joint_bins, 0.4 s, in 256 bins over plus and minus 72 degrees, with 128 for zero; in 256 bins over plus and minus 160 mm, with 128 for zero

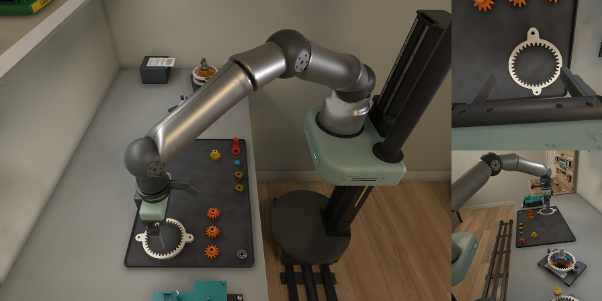R joints -35 56 2 57 -2 67 38, 588 405 61, 0 0 -100, 1 100 0, 110. Torso joints 513. Base. Camera 441 762 662, 0 -71 -71, -100 0 1

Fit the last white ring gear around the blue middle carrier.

126 134 128 121 128 130 129 255 128 128 128 128
